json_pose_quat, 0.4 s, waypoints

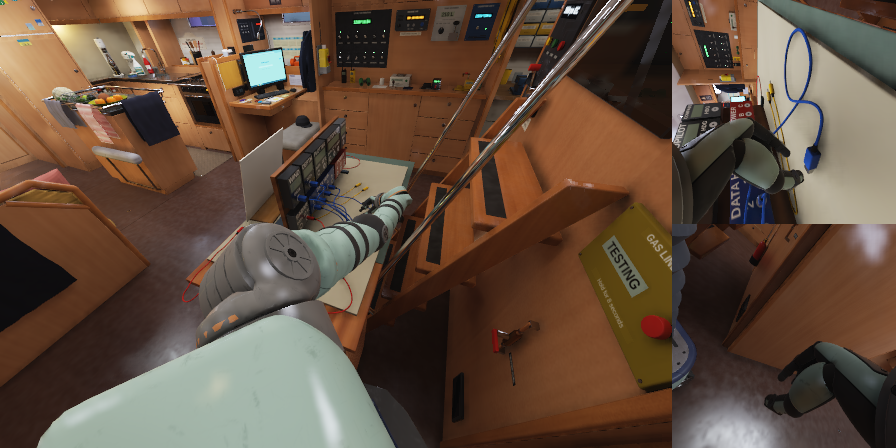R 133 -339 590, 0 0 -100, 99 17 0, 13, tips 13 22 105, 13 57 105, 6 37 62. L 452 652 874, -58 34 -74, -50 -87 -1, 13, tips 13 -22 105, 13 -57 105, 5 -36 61. Base. Head 62 42. Camera 54 75 1468, 32 66 -68, 88 -47 -4
{"right": {"position": [0.133, -0.339, 0.590], "rotation": [0.000, -0.645, -0.764, 0.001], "gripper": 0.013, "thumb": [0.013, 0.022, 0.105], "index": [0.013, 0.057, 0.105], "middle": [0.006, 0.037, 0.062]}, "left": {"position": [0.452, 0.652, 0.874], "rotation": [0.095, -0.902, 0.240, 0.347], "gripper": 0.013, "thumb": [0.013, -0.022, 0.105], "index": [0.013, -0.057, 0.105], "middle": [0.005, -0.036, 0.061]}, "base": [0.000, 0.000, 0.000], "head": [1.084, 0.731]}

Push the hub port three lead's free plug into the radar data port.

{"right": {"position": [0.132, -0.339, 0.590], "rotation": [0.000, -0.645, -0.764, 0.000], "thumb": [0.013, 0.021, 0.105], "index": [0.013, 0.057, 0.106]}, "left": {"position": [0.453, 0.651, 0.866], "rotation": [0.098, -0.899, 0.250, 0.346], "gripper": 0.012, "middle": [0.005, -0.036, 0.062]}}
